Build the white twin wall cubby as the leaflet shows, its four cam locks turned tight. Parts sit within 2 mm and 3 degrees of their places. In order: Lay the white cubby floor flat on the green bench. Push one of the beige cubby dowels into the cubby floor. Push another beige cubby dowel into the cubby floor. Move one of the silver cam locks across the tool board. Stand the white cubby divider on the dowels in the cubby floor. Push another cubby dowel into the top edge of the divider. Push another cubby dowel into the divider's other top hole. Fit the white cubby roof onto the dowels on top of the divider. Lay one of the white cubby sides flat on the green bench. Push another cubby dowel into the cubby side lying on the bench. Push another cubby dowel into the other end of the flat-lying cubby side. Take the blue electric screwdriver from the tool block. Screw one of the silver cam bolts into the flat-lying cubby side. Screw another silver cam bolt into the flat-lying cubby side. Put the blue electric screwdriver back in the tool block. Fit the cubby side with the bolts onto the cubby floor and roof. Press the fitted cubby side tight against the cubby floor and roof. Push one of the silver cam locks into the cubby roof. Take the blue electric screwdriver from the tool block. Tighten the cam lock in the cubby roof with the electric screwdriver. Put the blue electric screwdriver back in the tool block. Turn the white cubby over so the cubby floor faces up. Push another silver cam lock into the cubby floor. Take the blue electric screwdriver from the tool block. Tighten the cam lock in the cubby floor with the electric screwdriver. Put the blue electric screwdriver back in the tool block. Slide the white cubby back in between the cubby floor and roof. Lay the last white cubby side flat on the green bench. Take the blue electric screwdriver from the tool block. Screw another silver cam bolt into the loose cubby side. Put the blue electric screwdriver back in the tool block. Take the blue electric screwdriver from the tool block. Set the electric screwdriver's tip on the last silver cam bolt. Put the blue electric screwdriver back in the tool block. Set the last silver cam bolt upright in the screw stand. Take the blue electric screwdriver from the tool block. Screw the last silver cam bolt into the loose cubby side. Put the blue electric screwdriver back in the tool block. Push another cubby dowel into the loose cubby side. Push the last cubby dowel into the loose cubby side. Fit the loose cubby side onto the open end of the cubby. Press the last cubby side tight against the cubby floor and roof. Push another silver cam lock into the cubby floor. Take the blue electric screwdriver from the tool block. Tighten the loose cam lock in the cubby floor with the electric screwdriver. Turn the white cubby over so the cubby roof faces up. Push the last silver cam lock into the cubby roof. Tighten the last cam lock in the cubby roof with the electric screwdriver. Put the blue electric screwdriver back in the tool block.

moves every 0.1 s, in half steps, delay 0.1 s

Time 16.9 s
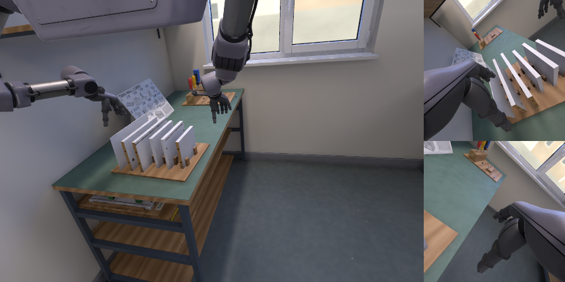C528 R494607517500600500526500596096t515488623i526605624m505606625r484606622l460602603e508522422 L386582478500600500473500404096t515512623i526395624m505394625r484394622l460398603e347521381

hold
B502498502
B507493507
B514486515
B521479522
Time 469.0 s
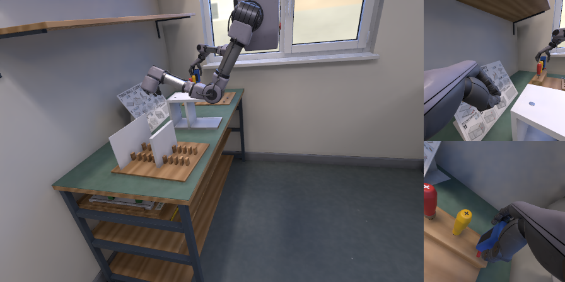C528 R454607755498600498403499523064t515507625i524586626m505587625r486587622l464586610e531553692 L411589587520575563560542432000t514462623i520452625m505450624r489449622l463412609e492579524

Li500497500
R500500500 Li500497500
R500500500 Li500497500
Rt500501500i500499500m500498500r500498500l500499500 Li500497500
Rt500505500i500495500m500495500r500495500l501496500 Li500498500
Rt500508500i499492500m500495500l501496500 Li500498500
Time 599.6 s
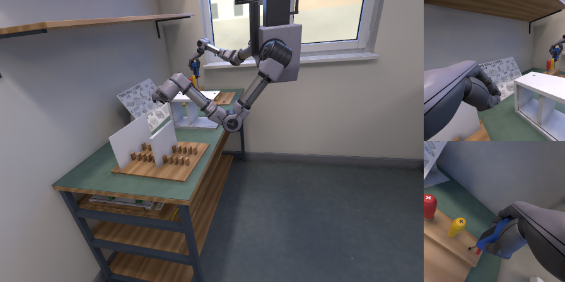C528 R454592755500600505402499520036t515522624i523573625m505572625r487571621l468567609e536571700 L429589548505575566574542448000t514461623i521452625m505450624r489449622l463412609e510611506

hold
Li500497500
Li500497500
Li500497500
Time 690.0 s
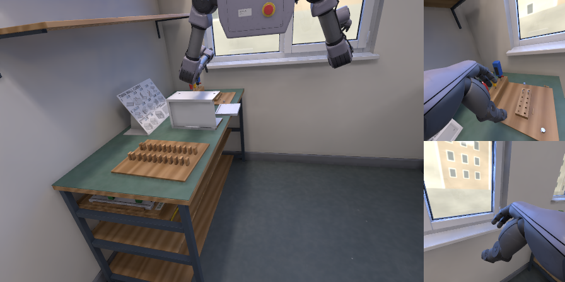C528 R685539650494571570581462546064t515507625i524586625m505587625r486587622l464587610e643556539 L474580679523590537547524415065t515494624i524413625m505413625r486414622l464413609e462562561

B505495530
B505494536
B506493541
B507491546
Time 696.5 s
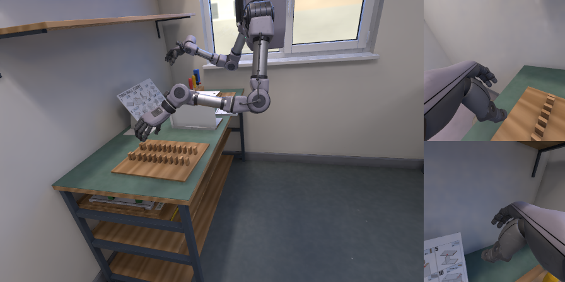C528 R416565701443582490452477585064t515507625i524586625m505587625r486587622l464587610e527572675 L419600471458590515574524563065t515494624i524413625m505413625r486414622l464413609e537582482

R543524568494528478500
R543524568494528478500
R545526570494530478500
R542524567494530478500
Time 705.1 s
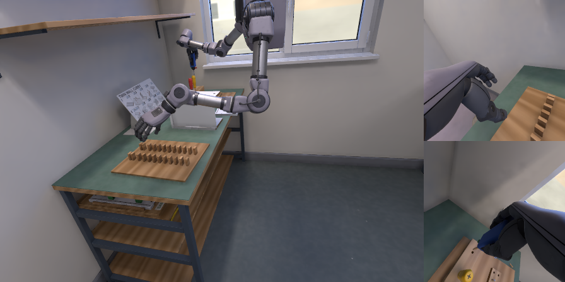C528 R446573753494600501515500599036t515518624i522569625m505569625r487567622l469563609e512552688 L419600471458590515574524563065t515494624i524413625m505413625r486414622l464413609e537582482

R439496453508470516500
R441498450508468516500
R442498446508468518500
R444496442507470520500
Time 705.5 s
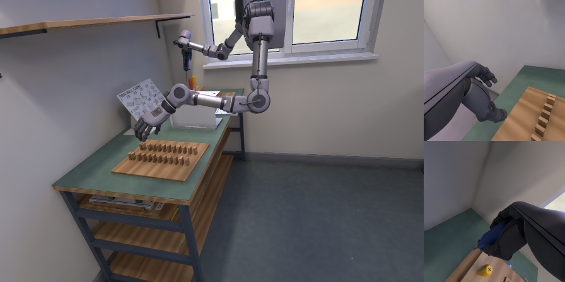C528 R432572743482598504492495600036t515518624i522569625m505569625r487567622l469563609e513558684 L419600471458590515574524563065t515494624i524413625m505413625r486414622l464413609e537582482

R447492439507470520500
R449490436508470518500
R455486432507470520500
R456484428506470522500
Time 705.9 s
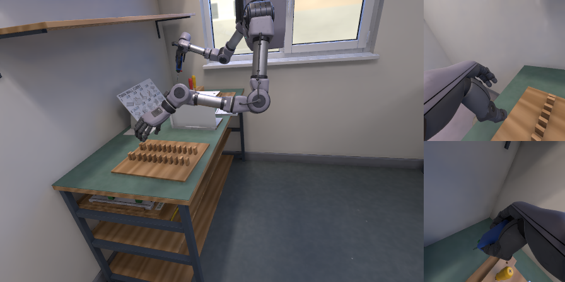C528 R421571729467594504472487595036t515518624i522569625m505569625r487567622l469563609e515563679 L419600471458590515574524563065t515494624i524413625m505413625r486414622l464413609e537582482

R463482428506472522500
R467478428506472522500
R470476427506472522500
R473472424507474525500
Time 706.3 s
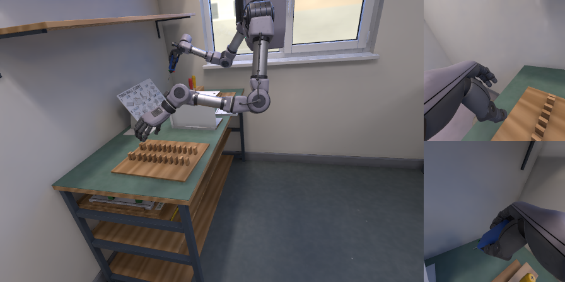C528 R412567713452588499455476586036t515518624i522569625m505568625r487567622l469563609e518569674 L419600471458590515574524563065t515494624i524413625m505413625r486414622l464413609e537582482

R480470423505474524500
R483466420505474526500
R485466422505474526500
R486468425505476524500
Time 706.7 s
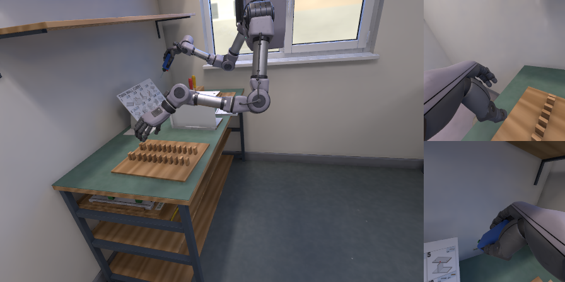C528 R407560695437578493445463575036t515518624i522569625m505568625r487567622l469563609e521574668 L419600471458590515574524563065t515494624i524413625m505413625r486414622l464413609e537582482

R490480455503486514500
R496492483500494506500
hold
R501498503
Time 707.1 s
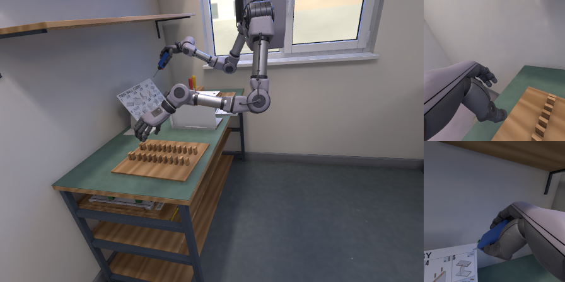C528 R406556687431572488443457570036t515518624i522569625m505568625r487567622l469563609e522576665 L419600471458590515574524563065t515494624i524413625m505413625r486414622l464413609e537582482

hold
hold
R499498502
R498498504
hold
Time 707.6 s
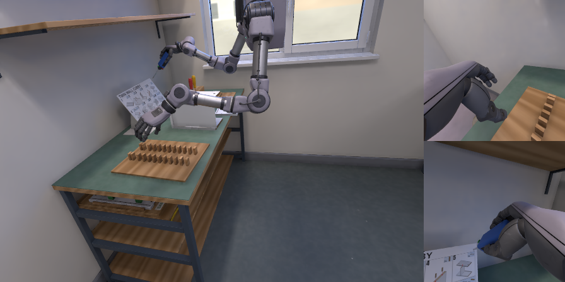C528 R406556687432572488442457570036t515518624i522569625m505568625r487567622l469563609e522576666 L419600471458590515574524563065t515494624i524413625m505413625r486414622l464413609e537582482

hold
hold
R500494500 L500496500
R500482500e500484500 L500484500e500484500
R500466500e500466500 L499468502e500466500
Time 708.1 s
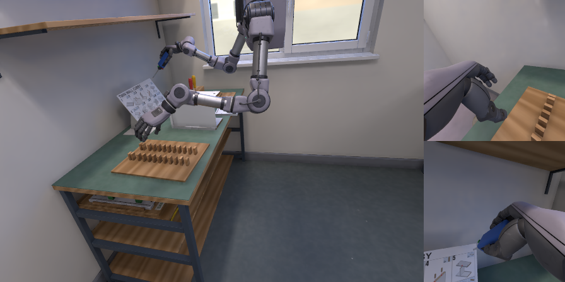C528 R406556687432572488442457570036t515518624i522569625m505568625r487567622l469563609e522574666 L419599471458590515574524563065t515494624i524413625m505413625r486414622l464413609e537581482

R500452500502500501500e500456500 L497454501e500456500
R500446500e497454503 L500446500e497456497
R500448500e497456503 L500450500e499456497
R500456500e499458502 L498458499e500458500
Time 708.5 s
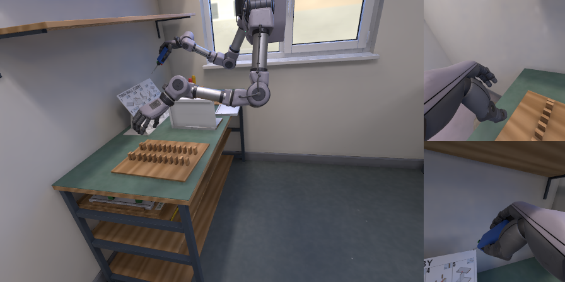C528 R406545687431572488443457569036t515518624i522569625m505568625r487567622l469563609e521565666 L419588471458590515574524563065t515494624i524413625m505413625r486414622l464413609e537571482

R500458500e500458500 L499462502e499460502
R500462500e502460501 L500464500e501460503
R499470502e505462498 L500472500e502460505
hold
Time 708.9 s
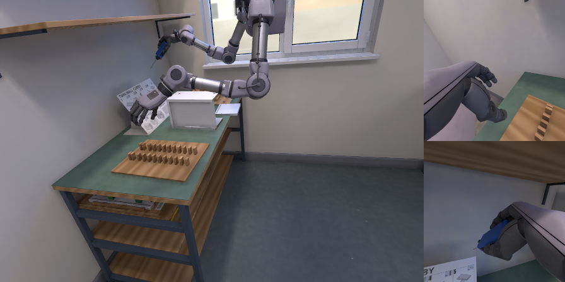C528 R406537687431572488443456569036t515518624i522569625m505568625r487567622l469563609e522556666 L419580471458590515574524563065t515494624i524413625m505413625r486414622l464413609e537563482

hold
hold
R500494500t505542485i498478493m500488496
hold
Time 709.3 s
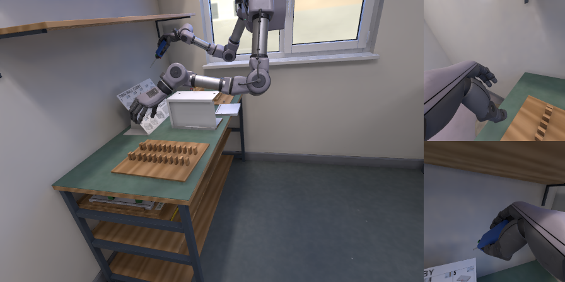C528 R406537687431572488443457569036t515518624i522569625m505568625r487567622l469563609e522556666 L419580471458590515574524563065t515494624i524413625m505413625r486414622l464413609e537562482

B500500499
B498502491
B494506478
B491510462
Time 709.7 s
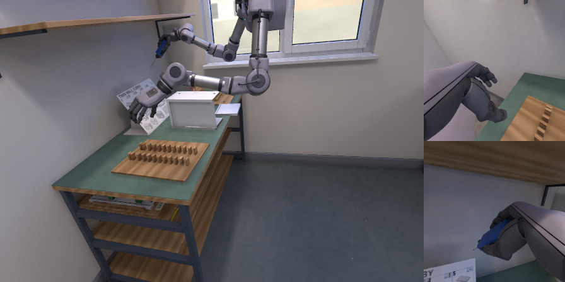C528 R408536690431572489444456570036t516518624i522569625m505568626r487567622l469563609e526556666 L418580473459590516575524562065t515494624i524413625m505413625r486414622l464413609e536562482

B488513449
R500498500 B486516438
B484518433
B483520427
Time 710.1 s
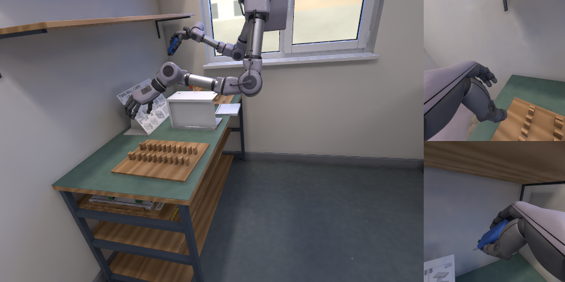C528 R433536706430572500456457578036t516518624i522569625m505568626r487567622l469563609e548556663 L409580490462590522584524549065t515494624i524413625m505413625r486414622l464413609e526562481

B483519427
B484518430
L499498502 B486517437
B487515445
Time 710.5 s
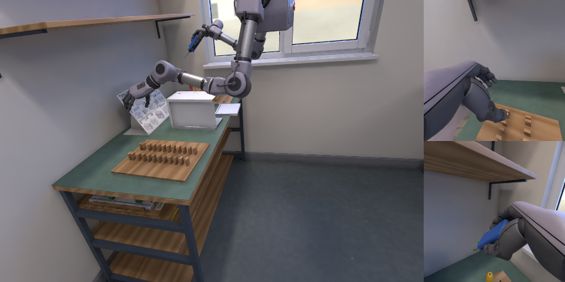C528 R471536721432572515473457586036t516518624i522569625m505568626r487567622l469563609e573556655 L401580516467590530592524530065t515494624i524413625m505413625r486414622l464413609e513562481

Rt503542485 B490510459
B493507471
B497503487
hold
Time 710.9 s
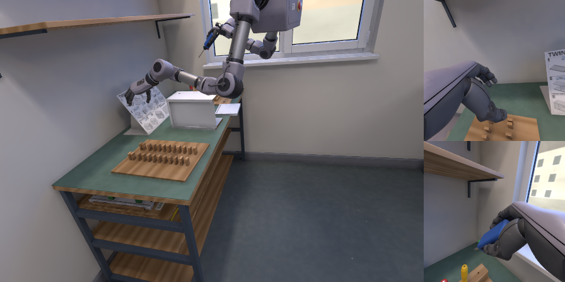C528 R492536725434572523483457588036t515518624i522569625m505568626r487567622l469563609e584556650 L399580529471590533595524519065t515494624i524413625m505413625r486414622l464413609e508562482

hold
hold
hold
R503518503502488490500
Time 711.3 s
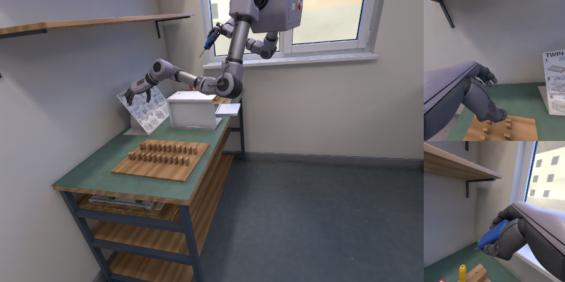C528 R492536725434572523483457588036t515518624i522569625m505568626r487567622l469563609e583556650 L399580529471590533595524519065t515494624i524413625m505413625r486414622l464413609e508562482

R503538508501478481500
R506548511503474477500
R504546510504472476500
R505546509504472476500
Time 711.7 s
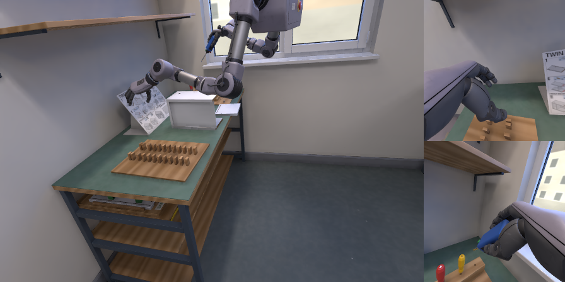C528 R493545726442580514464459584036t515518624i522569625m505568626r487567622l469563609e588553654 L399580529471590533595524519065t515494624i524413625m505413625r486414622l464413609e508562482

R505546509501474477500
R505548509501474477500
R503546508504472476500
R502546510504474476500
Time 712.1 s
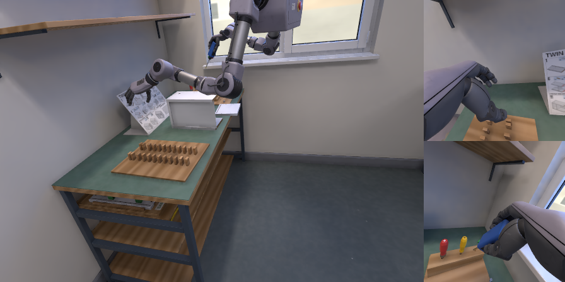C528 R494556728455589505441466573036t515518624i522569625m505568626r487567622l469563609e588550658 L399580529471590533595524519065t515494624i524413625m505413625r486414622l464413609e508562482

R502546510504474476500
R503546508503474477500
R503546508501472477500
R503548508502472475500
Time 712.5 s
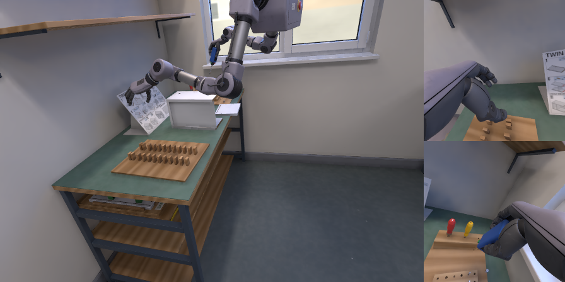C528 R495567729471596500423476559036t515518624i522569625m505568626r487567622l469563609e583548660 L399580529471590533595524519065t515494624i524413625m505413625r486414622l464413609e508562482

R502548510504472476500
R501546507504474476500
R501548507504474476500
R501548507503476477500
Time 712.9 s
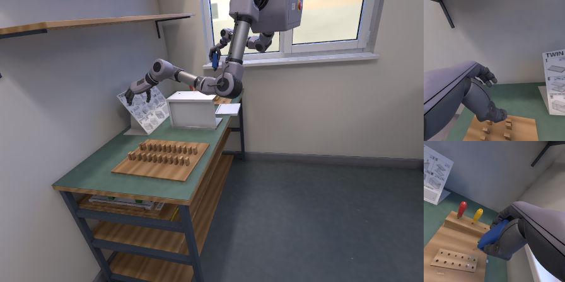C528 R497578731489599498409491541036t515518624i522569625m505568626r487567622l469563609e574544662 L399580529471590533595524519065t515494624i524413625m505413625r486414622l464413609e508562482

R502548505502478479500
R503542503502484486500
R501536503501490492500
R501526503502496496500
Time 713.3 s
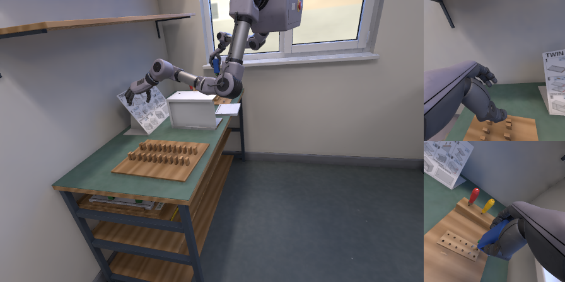C528 R497588732502600498404502528036t515518624i522569625m505568626r487567622l469563609e567541662 L399580529471590533595524519065t515494624i524413625m505413625r486414622l464413609e508562482

R499514502
hold
R500500500
hold
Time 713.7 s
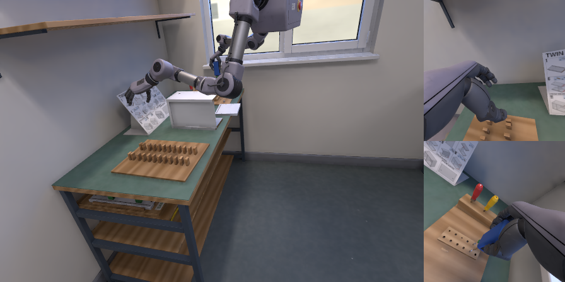C528 R498592732503600499404503527036t515518624i522569625m505568626r487567622l469563609e566541662 L399580529471590533595524519065t515494624i524413625m505413625r486414622l464413609e508562482

hold
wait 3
R499504502
R499512502
R497516501
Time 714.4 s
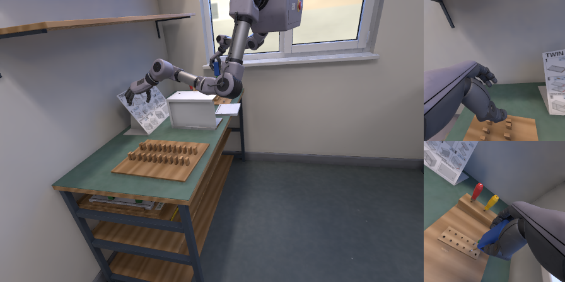C528 R498593732503600498404503527036t515518624i522569625m505568626r487567622l469563609e566541662 L399580529471590533595524519065t515494624i524413625m505413625r486414622l464413609e508562482

R497512501
R500508500
hold
R499502502
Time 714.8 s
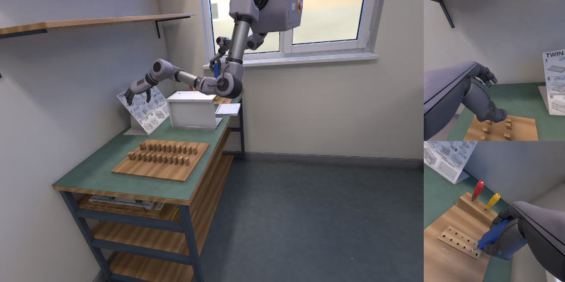C528 R498596732503600498404503527036t515518624i522569625m505568626r487567622l469563609e565541661 L399580529471590533595524519065t515494624i524413625m505413625r486414622l464413609e508562482

R499500502
R499500502
hold
R500500500
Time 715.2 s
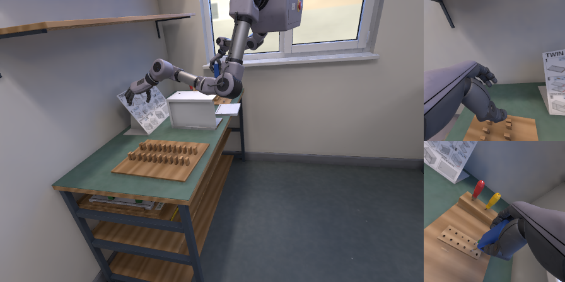C528 R497596732503600499404503527036t515518624i522569625m505568626r487567622l469563609e565541662 L399580529471590533595524519065t515494624i524413625m505413625r486414622l464413609e508562482

R500500500
R500502500
R499502502
R500504500t502541485
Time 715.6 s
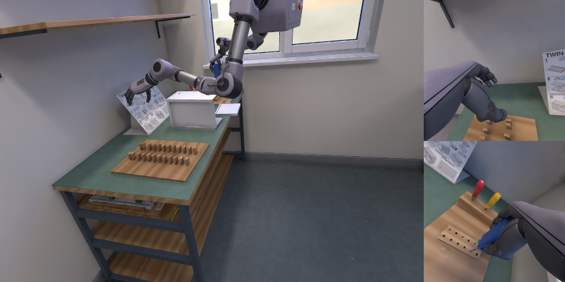C528 R497596732502600499404503527036t515518624i522569625m505568626r487567622l469563609e564541662 L399580529471590533595524519065t515494624i524413625m505413625r486414622l464413609e508562482

R501506498
hold
hold
hold
